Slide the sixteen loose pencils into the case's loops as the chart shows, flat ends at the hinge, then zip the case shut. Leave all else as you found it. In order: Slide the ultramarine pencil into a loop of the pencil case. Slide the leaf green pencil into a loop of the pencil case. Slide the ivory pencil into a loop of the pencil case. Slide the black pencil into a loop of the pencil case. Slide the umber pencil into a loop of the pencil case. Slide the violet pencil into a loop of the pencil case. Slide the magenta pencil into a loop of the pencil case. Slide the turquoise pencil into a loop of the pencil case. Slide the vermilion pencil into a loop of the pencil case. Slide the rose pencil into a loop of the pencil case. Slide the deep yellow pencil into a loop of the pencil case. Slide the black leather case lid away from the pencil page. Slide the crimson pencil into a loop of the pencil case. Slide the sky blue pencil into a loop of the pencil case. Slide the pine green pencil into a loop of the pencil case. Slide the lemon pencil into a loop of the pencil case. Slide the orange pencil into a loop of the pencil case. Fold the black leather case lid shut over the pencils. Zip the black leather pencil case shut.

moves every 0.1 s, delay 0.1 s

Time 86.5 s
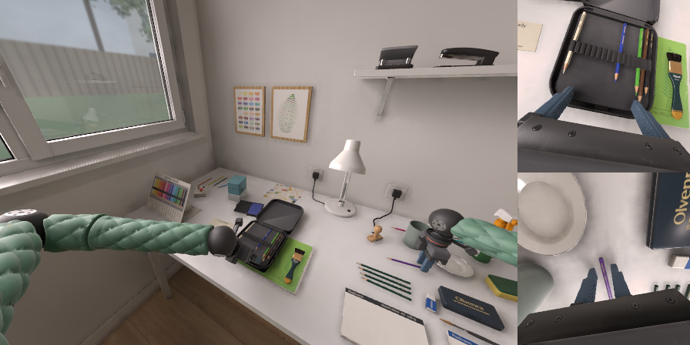C525 R654660368500600499461499408026e687583248 L486650376529583548586500448104e346584336

R499502499
hold
R500499499500500499500
R500499499500500499474
hold
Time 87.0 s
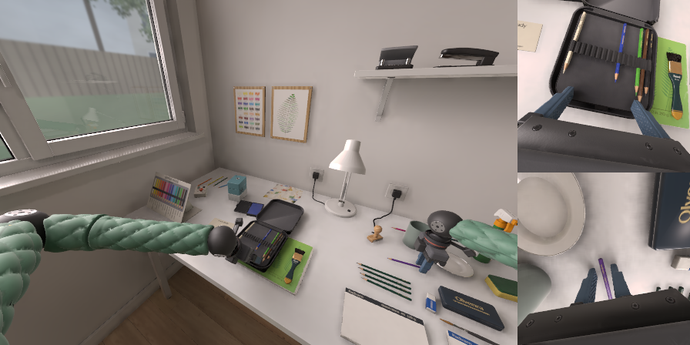C525 R654661368500600500461500408026e687583249 L486650376529583548586500448104e346584336

hold
R499499500
hold
hold
R499490500
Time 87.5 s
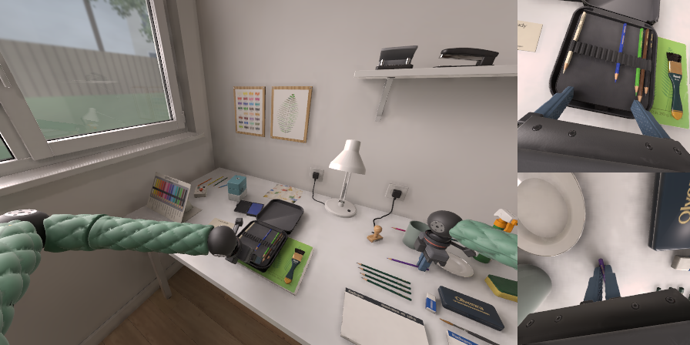C525 R654661368500600500461500408007e687583249 L486650376529583548586500448104e346584336

R497479500e500495504
R490467500500498500500e500492506
R479461501500495500500e499493509
R463468503499490499500e496499518
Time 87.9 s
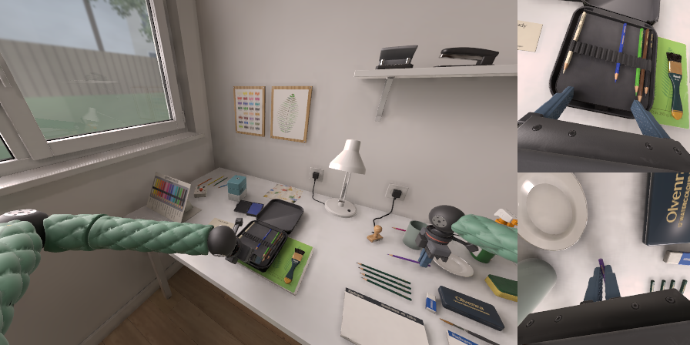C525 R652653368500600500462500407007e688581248 L485650376529583548586500448104e346584336

R450480504499487499500e493504526
R440489505499485498500e490509532
R436494506500483498500e488511535
R436496507500483499500e485512539
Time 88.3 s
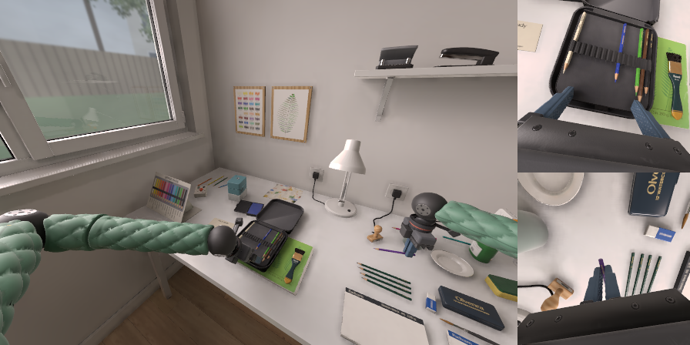C525 R633644370502600499479500402007e686581257 L486650376529583548586500448104e346584336

R435496508500483499500e482512543
R436496510500483499500e479511546
R436496512500482499500
R437495515500482498500
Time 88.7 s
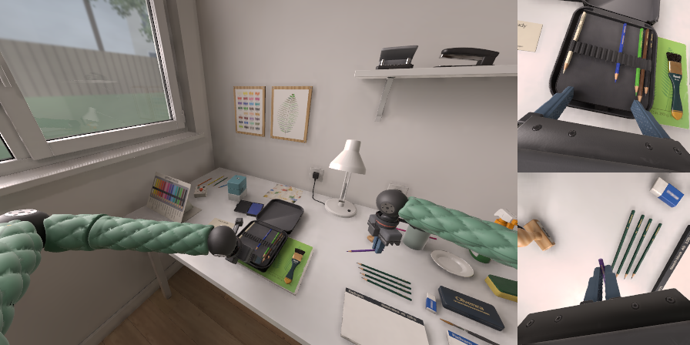C525 R606643374505600500505500400007e679585273 L486650376529583548586500448104e346584336

R437495518501482498500
R438496521501482499500e465506553
R439496524501482499500
R441495527501482499500
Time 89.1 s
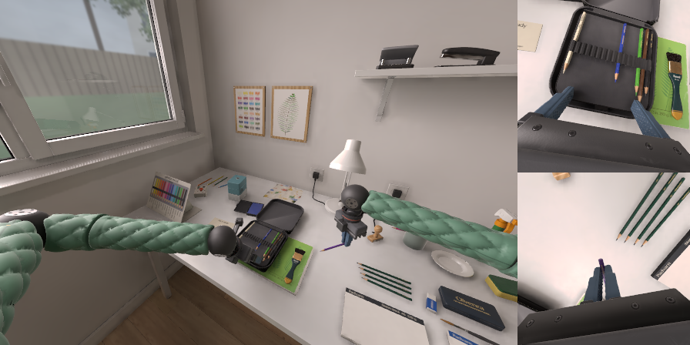C526 R579641381507600502531500405007e667589294 L486650376529583548586500448104e347584336

R442496530501482498500
R444496534501483498500e453502549
R446495537501483499500e452498546
R447495539502482499500e451497543
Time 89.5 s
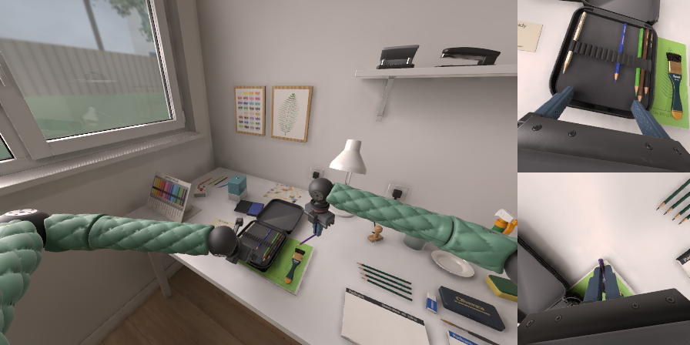C526 R555640394509600505555499416007e650590314 L486650376529583548586500448104e347584336

R450496539502483499500e451497539
R451496540502483499500e450496536
R452497539502484499500e448498533
R457504534502486500500e453499527
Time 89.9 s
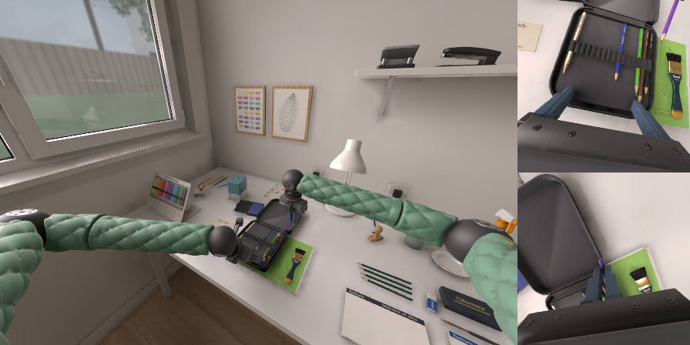C526 R533639412509599508574499433007e629588331 L486650376529582548586500448104e347584336

R465511528502488500500e460504520
R479516518501492500500e473509511
R491517508501496500500e484511505
R500511502
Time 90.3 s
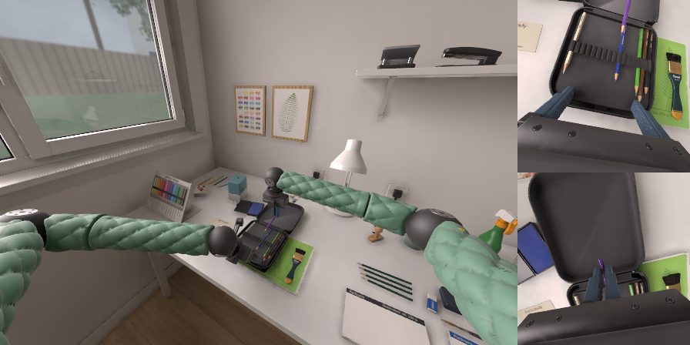C526 R518643424508599511585499447007e613588340 L487650375529582548586500448104e348584335

R501504500
R501500499
hold
hold
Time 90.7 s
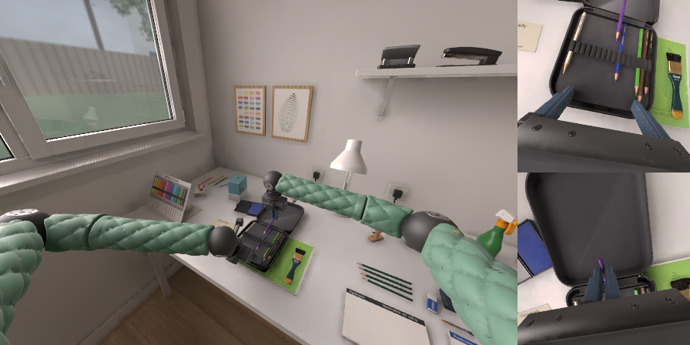C526 R517646424508599512585500448007e613590340 L487650375529582548586500448104e347584335

hold
hold
hold
R503499499
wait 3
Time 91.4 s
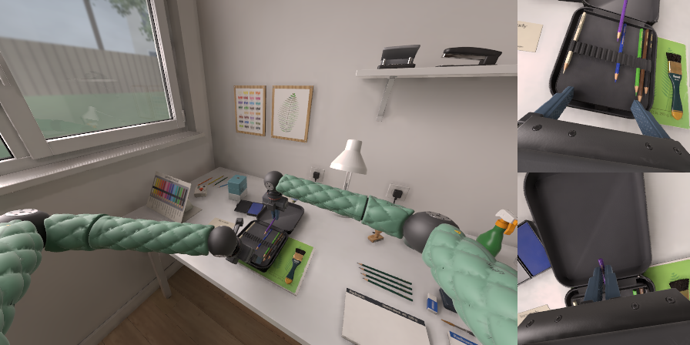C526 R518646424508599512585500448007e613590340 L487650375529582548585500448104e347584335

R500500498
R499503494500499500500
R497505491499499501500
R495504488
R493503486498500501500
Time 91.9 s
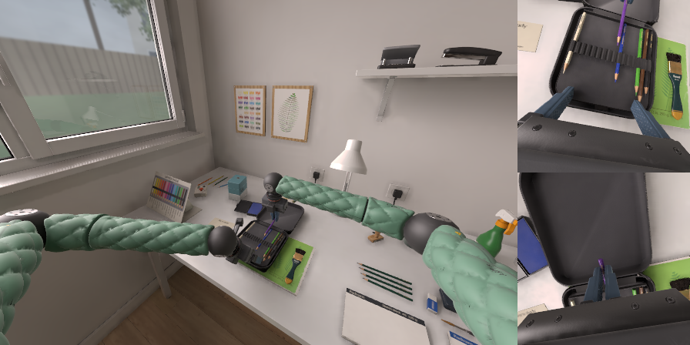C526 R517648423507599511586500449007e614591339 L487650375529582548585500448104e347584335

R493502487498500501500
R494500489
R495499489
R495499489
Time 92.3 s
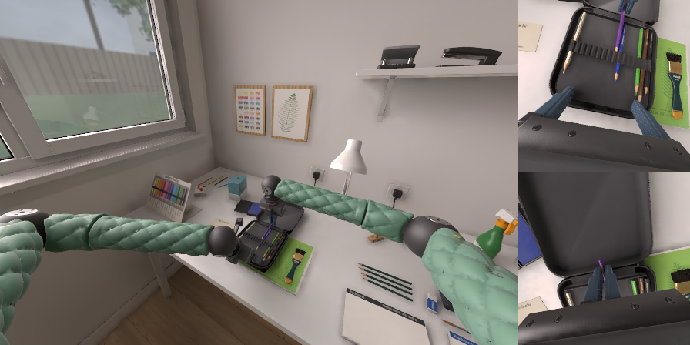C526 R514649418506599509586500449007e614593339 L487650375529582548585500448104e347584335

R495499490
R495499489
R494499487
R494499487499499501500
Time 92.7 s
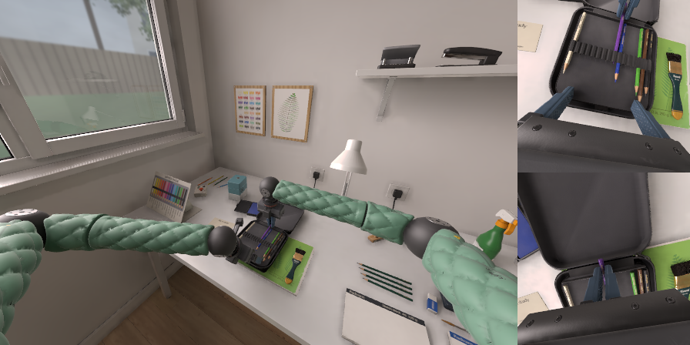C526 R512649414506599510585500448007e614594338 L486650375529582548585500448104e347584335

R493500487
R493500487
R493500486
R493499487498499501500
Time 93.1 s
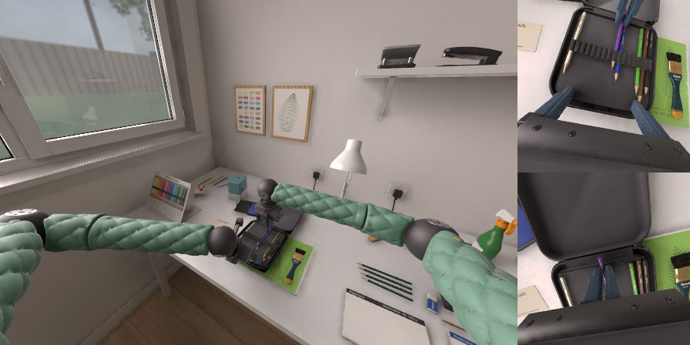C526 R510649410506599510586500448007e614595338 L486650375529583548585500448104e347584335

R493499487
R494499488
R497500492499500500500
hold
